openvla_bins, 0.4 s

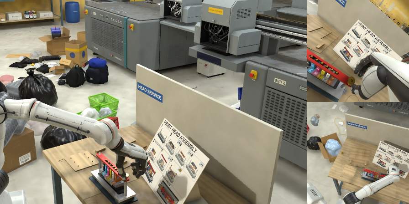R -98 314 1586, -3 92 39, 81 -21 55, 38, tips 21 37 176, 33 96 178, 9 95 177, -14 57 94, -30 56 84. Base. Camera 1055, 3 -92 -39

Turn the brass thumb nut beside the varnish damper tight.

102 121 142 128 128 128 71 128 128 128 128 128 128 128 129 129 128 128 128 128 128 128 128 128 128
